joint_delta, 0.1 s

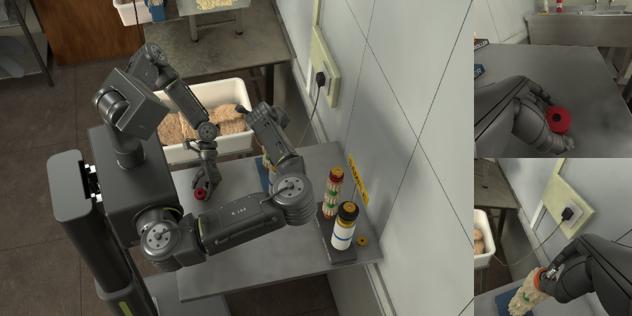R joints 101 8 -101 100 66 -54 78, 462 154 240, -9 19 -98, 86 51 2, 7, tips 14 26 104, 13 54 105, 5 38 54, -8 36 48, -18 34 43. L joints 54 69 -105 120 116 -36 -40, 215 147 14, -59 -22 -78, -35 94 0, 34, tips 13 -7 104, 13 -71 106, 6 -36 62, -8 -34 55, -18 -33 50. Torso joints 802. Base. Camera 91 -784 1476, 16 57 -81, 95 -32 -4

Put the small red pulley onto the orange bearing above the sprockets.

R492496493496494503501493t502525488i505475488m500500500r500500499l500501499 L501500501499503497499500t501500500i500500500m500500499r500500500l500500500 T499
